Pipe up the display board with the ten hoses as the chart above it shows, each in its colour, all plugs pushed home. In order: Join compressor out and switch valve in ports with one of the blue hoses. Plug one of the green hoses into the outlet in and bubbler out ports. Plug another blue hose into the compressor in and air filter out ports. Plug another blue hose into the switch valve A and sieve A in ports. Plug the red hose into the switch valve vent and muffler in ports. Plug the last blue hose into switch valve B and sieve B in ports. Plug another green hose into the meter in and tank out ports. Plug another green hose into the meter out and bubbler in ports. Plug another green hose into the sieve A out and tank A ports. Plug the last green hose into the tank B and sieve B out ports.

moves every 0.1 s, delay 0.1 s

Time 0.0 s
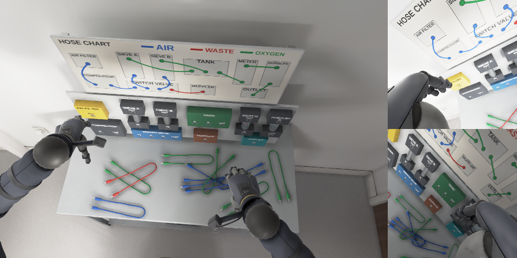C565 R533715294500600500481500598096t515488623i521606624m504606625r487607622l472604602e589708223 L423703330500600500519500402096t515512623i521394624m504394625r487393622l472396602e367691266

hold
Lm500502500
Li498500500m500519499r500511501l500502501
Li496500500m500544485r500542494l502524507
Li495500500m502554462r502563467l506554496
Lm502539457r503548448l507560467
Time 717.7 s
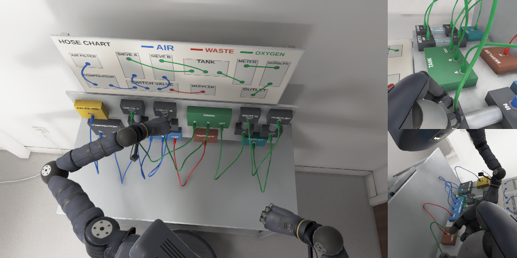C565 R569750283507591541401500515020t515523624i515571626m506544574r490540566l479539559e616747202 L472775383506564576400500508000t519460625i516447625m506455562r490457555l478458550e374763323

Li506527485
Lt499478490i503518491m500501503r500501502l500501501
Lt497498497i500500498m500500505r500502506l501501503
Lt496513499i498487500m500501509r500501506l501502508
Lt497517500i496484501m500500506r500502507l501501505
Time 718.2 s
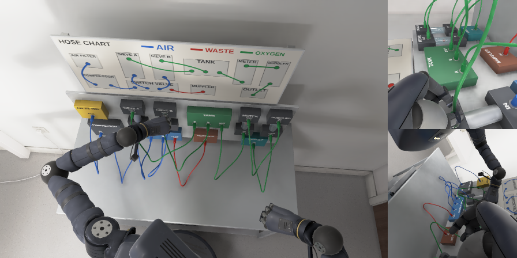C565 R569750283507591541401500515020t515523624i515571626m506544574r490540566l479539559e616747202 L471775383506564576400500507000t518459624i518445624m506455567r490458559l478459553e374763322

Lt497517501i497485501r500501505
L500501499t499507501i499495501m500500502r500501503l500500502
Lt500501500r500500502l500501502
Li500502500l500500502
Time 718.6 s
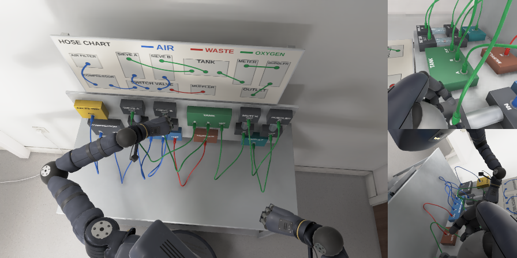C565 R569750283507591541401500515020t515523624i515571626m506544574r490540566l479539559e616747202 L472774383506564577400500507019t515477624i515430625m506455572r490460565l478460557e374763322

Lt500498500m500500501l501500501
Lm500500501
Li500501500
Lm500501501
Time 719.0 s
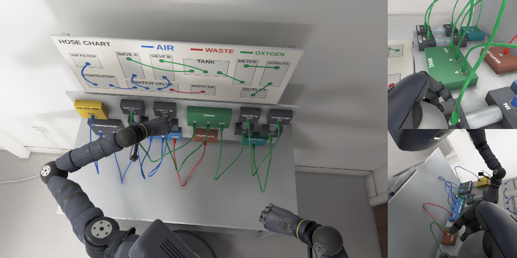C565 R569750283507591541401500515020t515523624i515571626m506544574r490540566l479539559e616747202 L471775383506564577400500507016t515474624i515431625m506456573r490460566l479461559e374763322

L500500503
L500499506m500500501
L500499507500499501500
L501499506
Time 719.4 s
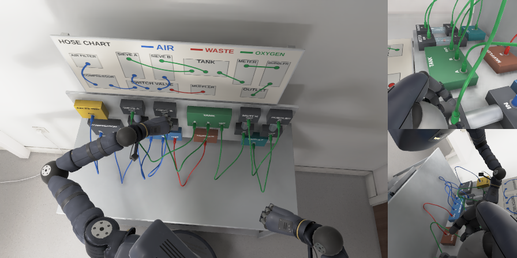C565 R569750283507591541401500515020t515523624i515571626m506544574r490540566l479539559e616747202 L471775384506564576400500507015t515474624i515432626m506457574r490460566l479461559e374763323

L501499503
L500499501
hold
hold
hold
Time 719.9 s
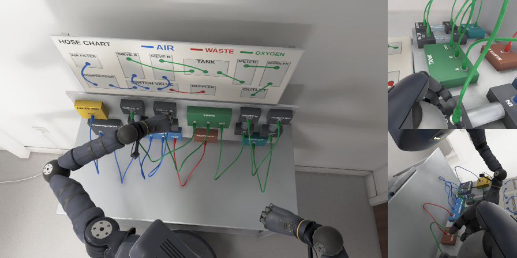C565 R569750283507591541401500515020t515523624i515571626m506544574r490540566l479539559e616747202 L472774386505564577400499507015t515474624i515432626m507456575r490460566l479461559e375763324

hold
L500501501501499500500t500495500i500505500
L500502501
Lt500495500i500506500
Lt500496500i500506500
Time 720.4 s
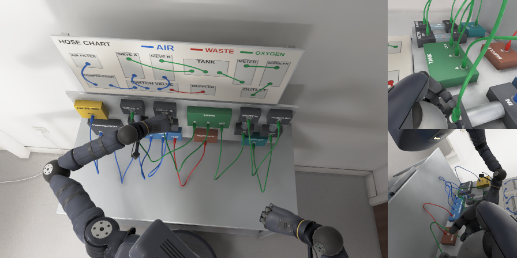C565 R569750283507591541401500515020t515523624i515571626m506544574r490540566l479539559e616747202 L472775386504564577400499506010t515471624i515435626m507456575r490460566l479461559e375763324

Lt500496500i501506500
Lt500495500i500502500
L500500500t500495500
Lt500495498i501508497m500500499r500500499
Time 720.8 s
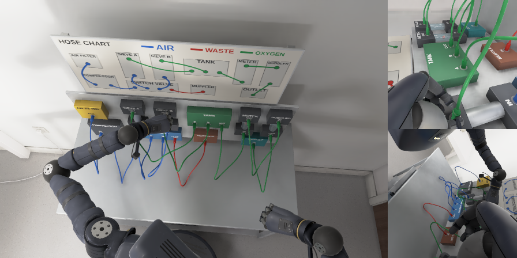C565 R569750283507591541401500515020t515523624i515571626m506544574r490540566l479539559e616747202 L472775386504564577400499506003t515466625i515440626m506456575r490460566l479461559e375763324

Lt502484494i504520493m500500497r500500497l500500498
Lt503474488i506530486
Lt504471487i506531485m500500497r500500497l501500497
Lm500500497r500500497
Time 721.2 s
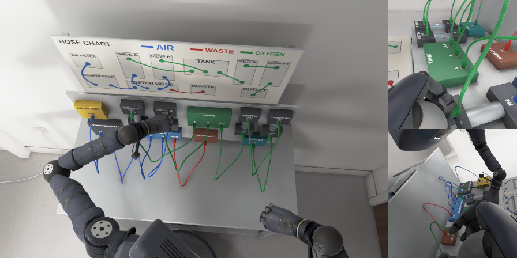C565 R569750283507591541401500515020t515523624i515571626m506544574r490540566l479539559e616747202 L472775386504564577400499506000t515465624i516442625m507456572r490460564l479461557e375763324

Lt504471487i506530485m500500497r500500497l501499498
Lm500500497r500500497l500500498
Lm500500497r500500497l500500498
hold
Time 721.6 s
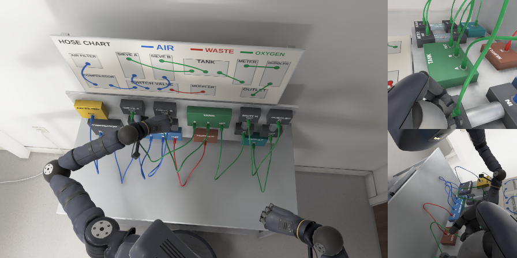C565 R569750283507591541401500515020t515523624i515571626m506544574r490540566l479539559e616747202 L472775386504564577400499506000t515464624i516442625m507456567r490460560l479460554e375763324

Lm500500497r500499497l500499498
L499500500
Lm500500497l500499498
hold
Lm500499498r500499499l500499499
hold
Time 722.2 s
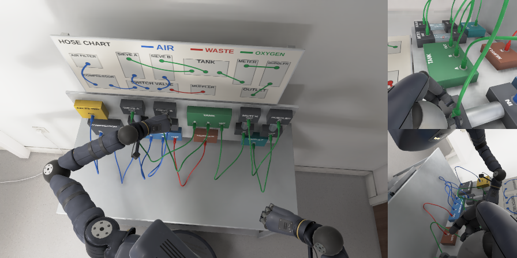C565 R569750283507591541401500515020t515523624i515571626m506544574r490540566l479539559e616747202 L472775386504564577400499506001t515464624i516442625m507455563r490459557l478459551e375763324

L499499500
L499498500498499500500t505471487r499498499
L498498504
L497500511
L496501513
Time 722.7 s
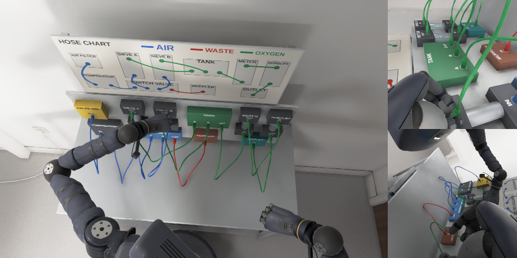C565 R569750283507591541401500515020t515523624i515571626m506544574r490540566l479539559e616747202 L472775386504565576400499505001t516464624i516442625m507455563r490457556l478458551e376763324

L496501512501499500500
L497501508
L498501501
R499500504 L499500498500500500500
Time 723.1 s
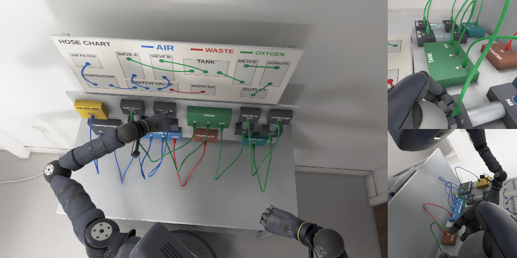C565 R569750282507591542401500515020t515523624i515571626m506544574r490540566l479539559e616747202 L472774387504565576400499505001t517464624i516442626m507455563r489457556l478458551e376763324

L499500497
L499499497
hold
hold
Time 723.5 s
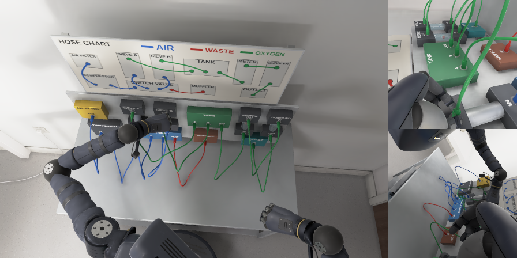C565 R569750283507591541401500515020t515523624i515571626m506544574r490540566l479539559e616747202 L472775386504565576400499505001t515464624i516442626m507455563r489457556l478458551e376763324

Lt502478491i504523490
Lt501492498i501508498
Lt500501500i500499500
Lt500502500i499498500
Lt500503499i499498499
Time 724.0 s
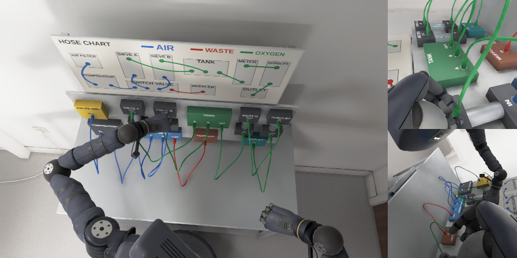C565 R569750283507591541401500515020t515523624i515571626m506544574r490540566l479539559e616747202 L472774386504565576400499505004t515466624i516440626m507455563r489457556l478458551e375763324

Lt500504500i499497499
Lt500510500i500490499m500501505r500502504l500502504
Li500491500m500501504r500501503l500501503
Lm500501507r500502506l501502505
